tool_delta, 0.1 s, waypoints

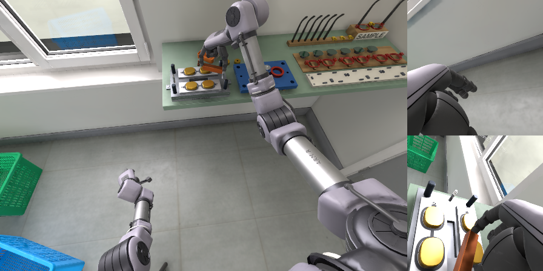R 38 458 575, 0 100 0, -91 0 42, 51, tips 14 2 124, 24 90 126, 5 45 63, -12 42 56, -28 40 51. L -347 905 242, 0 100 0, 62 0 -78, 96, tips 15 12 123, 26 -105 124, 5 -106 125, -16 -106 122, -40 -102 103. Base. Camera 1384, 0 87 49, 100 0 0

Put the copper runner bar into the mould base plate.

R508519503500500482485t503523499i498478499m500500500r500500500l500500500 L501500500500500500500 B500500500
